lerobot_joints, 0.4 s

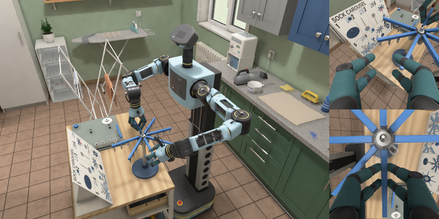R joints 77 4 -72 88 77 -99 82, 427 84 286, 1 13 -99, 100 -5 0, 5, tips 19 -10 130, 19 11 131, -19 11 130, -19 -11 130. L joints 52 93 -54 97 137 -62 21, 477 369 330, 38 -67 -64, -87 -49 0, 34, tips 18 25 131, 19 -25 131, -19 -25 131, -19 25 131. Torso joints 852. Base. Camera 791 1107 1155, -38 -73 -57, -88 47 -1
{"right_j1.pos": 77.2, "right_j2.pos": 4.4, "right_j3.pos": -72.0, "right_j4.pos": 87.6, "right_j5.pos": 76.9, "right_j6.pos": -98.7, "right_j7.pos": 82.1, "right_grip.pos": 5, "right_thumb_x.pos": 18.6, "right_thumb_y.pos": -10.5, "right_thumb_z.pos": 130.5, "right_index_x.pos": 18.6, "right_index_y.pos": 11.1, "right_index_z.pos": 130.9, "right_middle_x.pos": -18.6, "right_middle_y.pos": 11.1, "right_middle_z.pos": 130.4, "right_ring_x.pos": -18.6, "right_ring_y.pos": -10.6, "right_ring_z.pos": 130.2, "left_j1.pos": 51.6, "left_j2.pos": 93.3, "left_j3.pos": -54.3, "left_j4.pos": 97.5, "left_j5.pos": 137.1, "left_j6.pos": -62.3, "left_j7.pos": 21.4, "left_grip.pos": 31, "left_thumb_x.pos": 18.3, "left_thumb_y.pos": 25.3, "left_thumb_z.pos": 130.6, "left_index_x.pos": 18.6, "left_index_y.pos": -25.1, "left_index_z.pos": 131.2, "left_middle_x.pos": -18.6, "left_middle_y.pos": -24.7, "left_middle_z.pos": 131.1, "left_ring_x.pos": -18.6, "left_ring_y.pos": 24.8, "left_ring_z.pos": 130.8, "t1.pos": 852.1, "forward.pos": 0.0, "left.pos": 0.0, "turn_left.pos": 0.0}

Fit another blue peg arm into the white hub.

{"right_j1.pos": 76.1, "right_j2.pos": 4.7, "right_j3.pos": -72.9, "right_j4.pos": 87.9, "right_j5.pos": 75.9, "right_j6.pos": -97.6, "right_j7.pos": 82.0, "right_grip.pos": 0, "right_thumb_x.pos": 18.6, "right_thumb_y.pos": 12.1, "right_thumb_z.pos": 118.2, "right_index_x.pos": 18.6, "right_index_y.pos": -21.9, "right_index_z.pos": 110.1, "right_middle_x.pos": -18.6, "right_middle_y.pos": -19.7, "right_middle_z.pos": 110.2, "right_ring_x.pos": -18.6, "right_ring_y.pos": 20.0, "right_ring_z.pos": 110.1, "left_j1.pos": 51.6, "left_j2.pos": 93.2, "left_j3.pos": -54.3, "left_j4.pos": 97.5, "left_j5.pos": 137.1, "left_j6.pos": -62.3, "left_j7.pos": 21.4, "left_grip.pos": 31, "left_thumb_x.pos": 18.2, "left_thumb_y.pos": 25.3, "left_thumb_z.pos": 130.6, "left_index_x.pos": 18.6, "left_index_y.pos": -25.3, "left_index_z.pos": 131.5, "left_middle_x.pos": -18.6, "left_middle_y.pos": -24.2, "left_middle_z.pos": 131.0, "left_ring_x.pos": -18.6, "left_ring_y.pos": 25.0, "left_ring_z.pos": 130.8, "t1.pos": 852.1, "forward.pos": 0.1, "left.pos": 0.1, "turn_left.pos": 0.0}
